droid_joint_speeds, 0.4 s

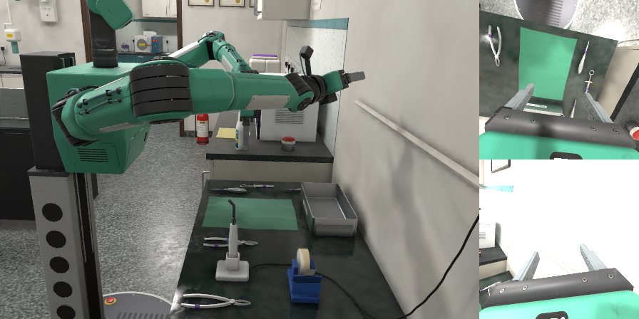R joints 116 46 -113 100 -38 -12 -60, 745 -114 1281, 73 68 5, 60 -68 43, 83. L joints 122 46 -120 122 106 -74 69, 476 202 1027, -1 0 -100, -2 100 0, 100. Torso joints 629. Base. Camera 495 -1203 1421, -3 95 -32, 100 4 3

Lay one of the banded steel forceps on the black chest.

[0.80, -0.05, -1.18, 0.31, 1.65, -0.35, -0.32, 0.27, -0.27, -0.66, 0.03, -0.10, -0.14, 0.32, 0.58, 0.25, 0.001, 0.000, 0.000, 0.000]
